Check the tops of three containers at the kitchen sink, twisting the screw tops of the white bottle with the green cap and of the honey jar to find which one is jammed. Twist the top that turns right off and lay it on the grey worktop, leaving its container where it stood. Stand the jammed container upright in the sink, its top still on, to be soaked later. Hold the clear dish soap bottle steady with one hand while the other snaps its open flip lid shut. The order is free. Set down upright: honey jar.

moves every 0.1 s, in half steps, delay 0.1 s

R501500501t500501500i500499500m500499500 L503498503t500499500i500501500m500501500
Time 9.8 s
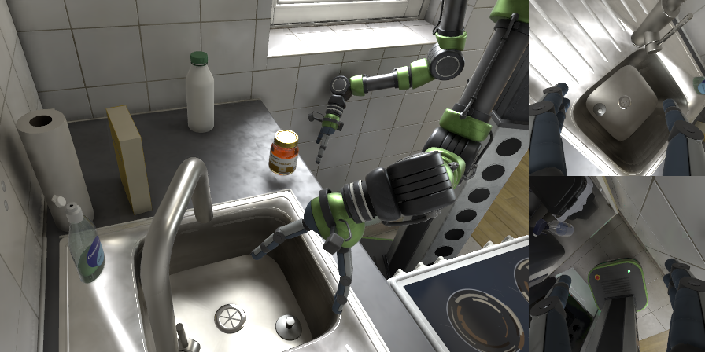C541 R573715541484598491522513597126t500425646i512574647m488574647e660622546 L523628341464589474413477543126t500575645i512426647m488426647e608617410

R499490499501500501500t500503501i500498501m500498501 L498496514501502499500t500491500i500509500m500509500
R493476496504500504500t500510503i500492502m500492502 L490492534505506494500t500488500i500512500m500512500
R485458489510498507500t500504501i500497501m500497501 L480486563509512490500t500489500i500511500m500511500
R478442485515498511500t500510503i500492502m500492502 L471480588512518484500t500489500i500511500m500511500
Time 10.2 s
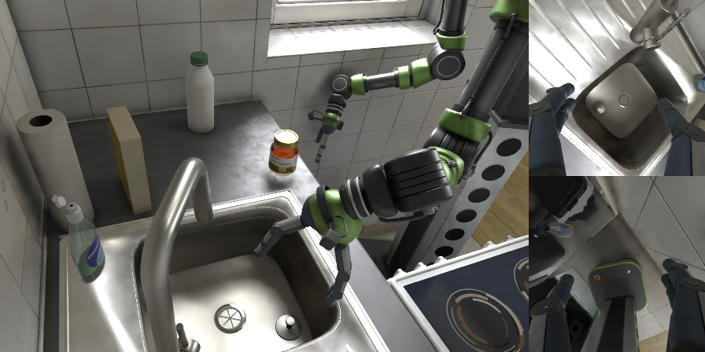C541 R572712540483598493522511597120t500432648i512569648m488569648e662622546 L522627345465591477413478545109t500564646i512437647m488437647e606616411

R471426482518498513500t500499500i500501500m500501500 L463476609515524481500t500489500i500511500m500511500
R465414479521498516500t500505501i500496501m500496501 L459474619516526479500t500497500i500502500m500502500
R462408476522496517500t500496498i500503499m500503499 L458474627517526478500t500488501i500509501m500509501
R458406475522496517500t500502500i500498500m500498500 L458474629520526478500t500499500i500500499m500500499
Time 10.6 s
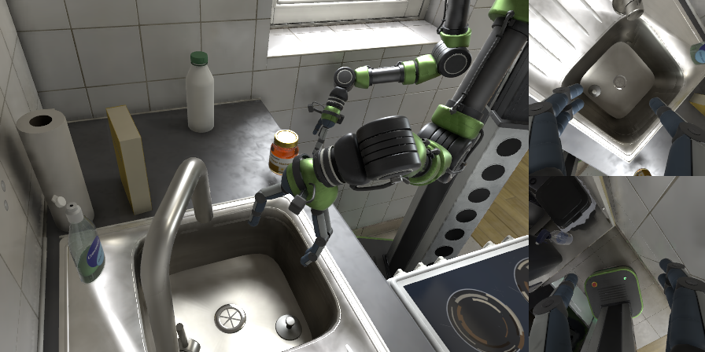C541 R566700537475597504520501598115t500435648i512566649m488566649e666620550 L515624363474596489418484554093t500555646i512445647m488445647e600615412

R456406474521496519500t500493497i500505498m500505498 L456474628520528478500t500490500i500508500m500508500
R453408474519496520500i500504498m500504498 L456474628520528478500t500501499i500500499m500500499
R452410472517496520500 L456474628517528478500t500493499i500506500m500506500
R449412473517496520500 L456474631517528478500t500504500i500499500m500499500
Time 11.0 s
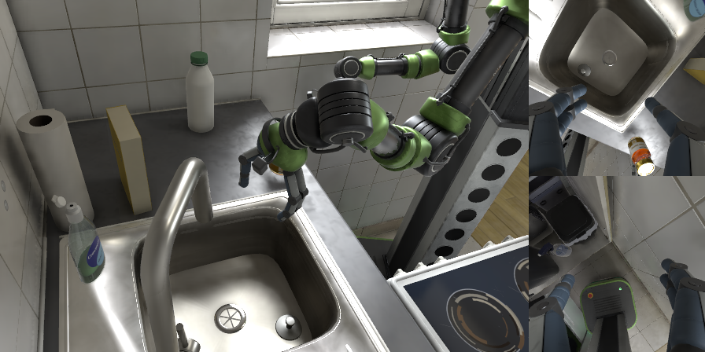C541 R558685532465593514518492598125t500429646i512570647m488570647e666620555 L508620384485599503425487565082t500549646i512450647m488450647e591611413

R445414471515496522500 L456476631516528479500t500503500
R442416472514494523500 L456474631515528481500i500497500m500497500
R439418472511494524500 L458476629513528482500
R439420472508492524500 L455474629513528485500
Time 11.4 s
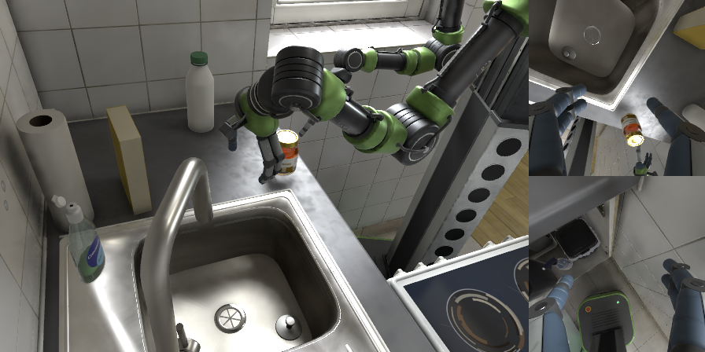C541 R550672528455587520517486598126t500428645i512571647m488571647e662621557 L502617403496599511433489574085t500552646i512449647m488449647e583608416

R435422470507492525500 L456474631512530487500
R434426472507492525500 L456474631509530490500
R429428471505492527500 L456476631505532491500
R428432469503490527500 L456476631504532493500
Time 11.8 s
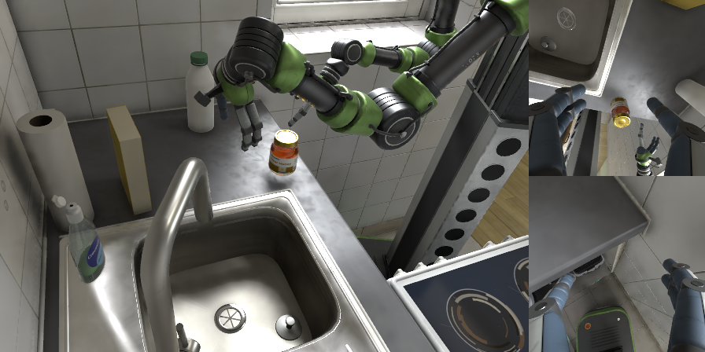C541 R537658523441578521514484598126t500428645i512571647m488571647e654623556 L493613427508598517448490585086t500552646i512449647m488449647e571601423

R426434471501490528500 L458476632504534496500
R424436471500488527500 L458474632503534497500
R422440470498488528500 L459474631500534500500
R419442470496488529500 L458474632499534501500
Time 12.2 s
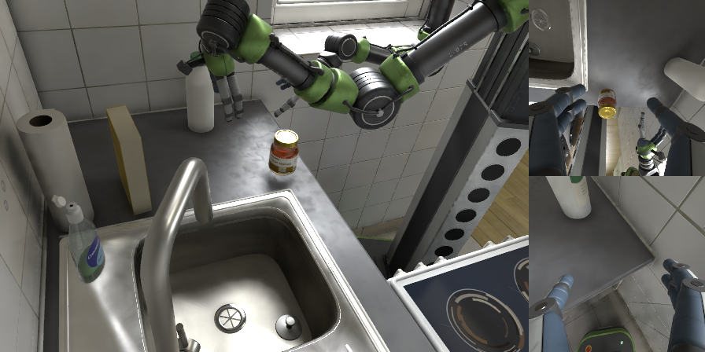C541 R524648518429568518510486598126t500428645i512571647m488571647e646624554 L486609448513598516465490593086t500552646i512449647m488449647e562594432

R418446468494486530500 L458474632497536506500
R417448470493486529500 L458474632496536507500
R415452471491486530500 L459474631496538510500
R414456470490486529500 L459476631494538513500
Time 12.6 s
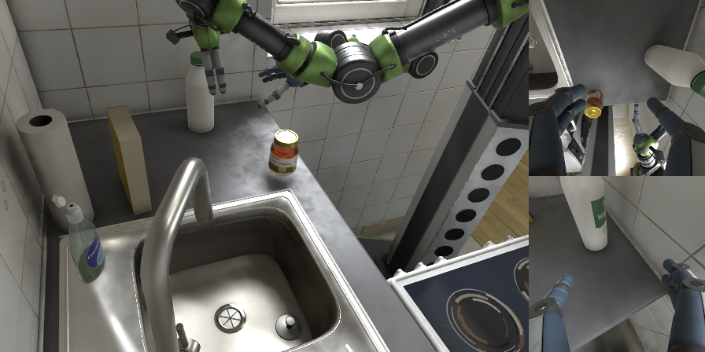C541 R512640513419558511506489599126t500428645i512571647m488571647e640625551 L479606466514598512482491598086t500552646i512449647m488449647e556587440

R415460471490484529500 L461476629492538515500
R419462473489484527500 L462476628491538516500
R428468478488486525500 L464476619491534516500
R440472480491488522500 L471478606494532516500
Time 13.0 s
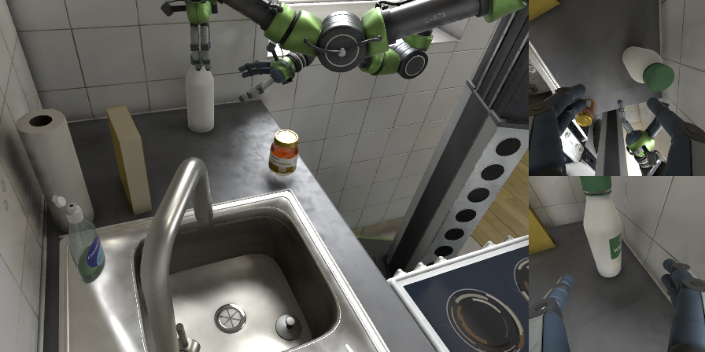C541 R496633508410543499498497600126t500428645i512571647m488571647e628624548 L471602489507600504506496600086t500552646i512449647m488449647e548573455

R451476482492490517500 L477482587495526514500
R461480486495492514500 L483486569495522512500
R474486490496496510500 L488490546498514509500
R487492494 L494492524
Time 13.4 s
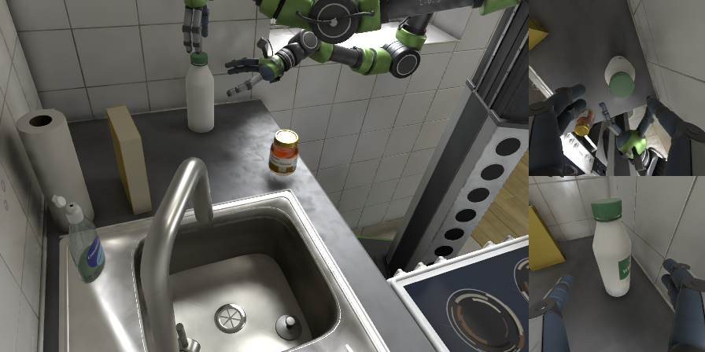C541 R488630505407535494493500600126t500428645i512571647m488571647e622623547 L467600502501600500520500598086t500552646i512449647m488449647e545563463

R496496496 L500496508
hold
hold
hold
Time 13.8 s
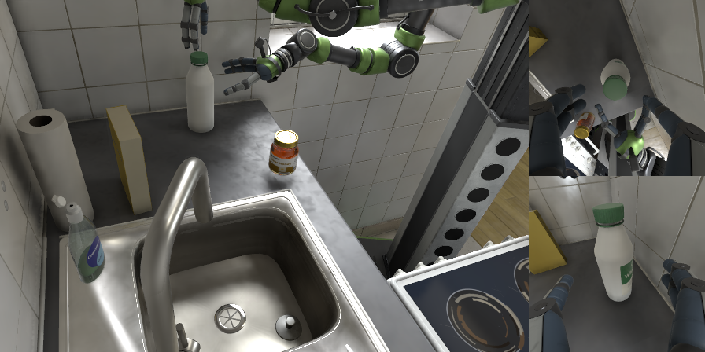C541 R487629505406534493493500600126t500428645i512571647m488571647e622623547 L467599503500600500521500598086t500552646i512449647m488449647e545562464

hold
hold
R504498498 L506498500
L507496498
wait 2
